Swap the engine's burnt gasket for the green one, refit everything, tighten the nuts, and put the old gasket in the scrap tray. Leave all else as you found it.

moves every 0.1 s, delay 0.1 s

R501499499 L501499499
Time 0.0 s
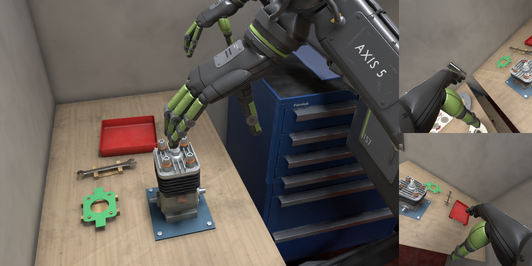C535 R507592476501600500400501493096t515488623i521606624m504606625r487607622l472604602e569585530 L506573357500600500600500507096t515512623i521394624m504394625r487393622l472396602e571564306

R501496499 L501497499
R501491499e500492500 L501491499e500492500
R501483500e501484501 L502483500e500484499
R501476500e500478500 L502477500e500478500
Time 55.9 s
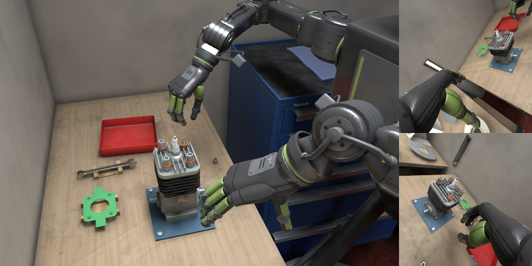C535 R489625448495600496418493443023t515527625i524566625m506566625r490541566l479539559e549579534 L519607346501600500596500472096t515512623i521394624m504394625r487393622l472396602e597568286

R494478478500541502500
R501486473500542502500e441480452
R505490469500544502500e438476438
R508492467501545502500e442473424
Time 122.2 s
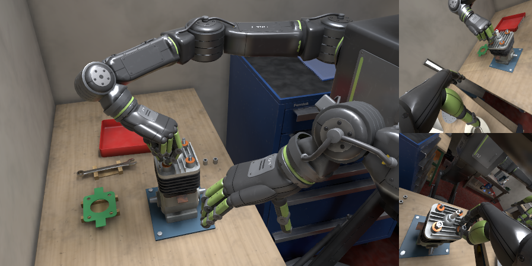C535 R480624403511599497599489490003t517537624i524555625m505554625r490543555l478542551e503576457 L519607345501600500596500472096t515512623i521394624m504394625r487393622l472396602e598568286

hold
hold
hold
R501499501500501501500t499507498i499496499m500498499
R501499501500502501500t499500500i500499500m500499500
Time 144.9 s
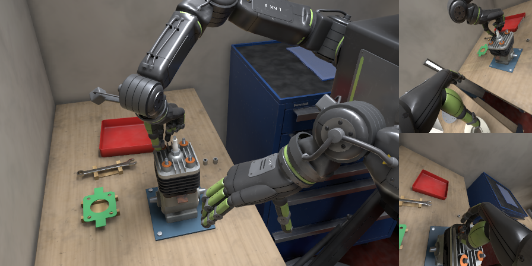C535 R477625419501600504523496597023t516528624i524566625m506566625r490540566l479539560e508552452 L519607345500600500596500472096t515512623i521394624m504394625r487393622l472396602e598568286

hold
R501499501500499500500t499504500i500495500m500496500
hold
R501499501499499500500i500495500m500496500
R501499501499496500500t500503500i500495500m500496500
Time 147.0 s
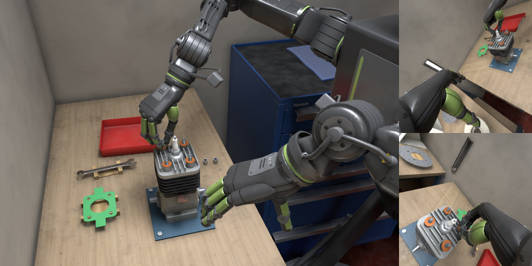C535 R477624420498600497424496435003t517537623i524556626m506555624r490540559l479539554e521562509 L519607346500600500596500472096t515512623i521394624m504394625r487393622l472396602e598568286

R500499501496469502500e502515506
R500499501496470502500t496516494r500501499l500501499e499523504
R500499501496469502500e496525500
R499499501496466501500e491527493
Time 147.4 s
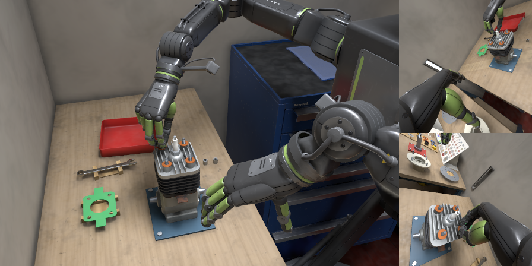C535 R476624420496599490463490408003t517537623i523556626m506555624r490541557l478541552e523569513 L519607346500600500596500472096t515512623i521394624m504394625r487393622l472396602e598568286

R499498500496463501500t501516494m500494496r499502499l500501499e486528486
R499499500495460500500
R498499500495453498500
R499498499495447498500
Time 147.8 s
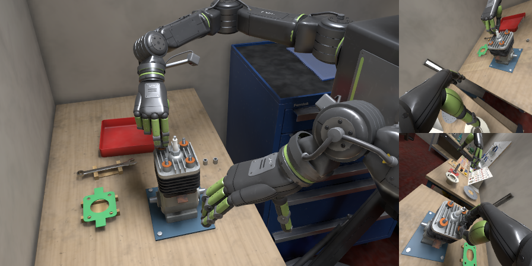C535 R476624420502599483516483403003t518538623i524556626m506555624r490543556l478542551e518579507 L519607346500600500596500472096t515512623i521394624m504394625r487393622l472396602e598568286

R499498498496445498500t498514495i498487495
R500498497498448498500e474499426
R502497497500458498500
R503497498501470499500
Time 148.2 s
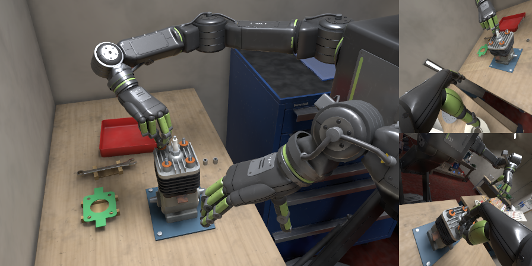C535 R475625420517597485579478444002t519539623i525557626m506556624r490543556l478542551e506582481 L519607346501600500596499472096t515512623i521394624m504394625r487393622l472396602e597568286

R503497499501485500500
R503497500501495500500
hold
hold
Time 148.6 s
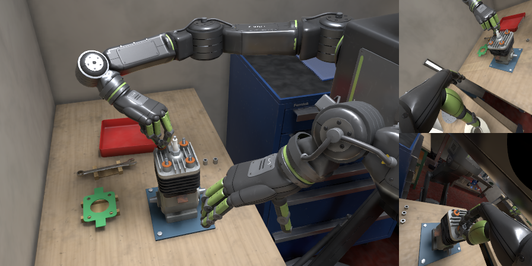C535 R476625419520597490592478467002t519539623i525555626m506555624r490543556l478542551e504581470 L519607346501600500596500472096t515512623i521394624m504394625r487393622l472396602e598567286

R503498500t498510496i497493497m500496498
R503498500501501499500t500502499i499498499m500499499
R503498500500502499500t500499500i500502500m500502500
R503498500500503500500t500497500i501503500m500504500
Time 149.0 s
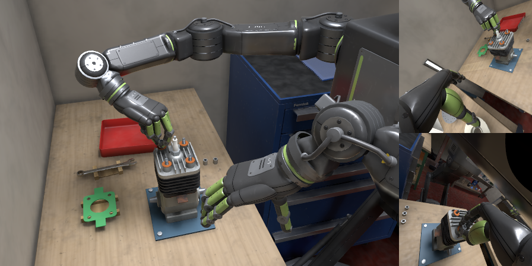C535 R476625419521597491591477466003t518538623i525556626m506556624r490543556l478542551e504581469 L519607346501600500596500472096t515512623i521394624m504394625r487393622l472396602e598567286

R503498501500512500500t500497500i500504500m500505500e503499517
R502499502500524500500i500503500
R502500503501538501500m500501500
R503500502502550502500e523497568
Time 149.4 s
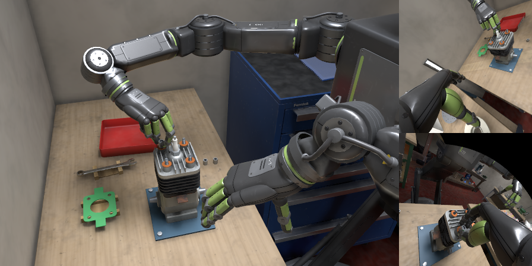C535 R476624419519597487583477449012t519533624i525560626m506560624r490543556l478542551e505581478 L519607345500600500596500472096t515512623i521394624m504394625r487393622l472396602e598567286

R504499502503555502500
R504498501504554502500
R503497499504547502500t499500500i500503500m500501501r500498502l501498502e526488538
R502498498504540501500
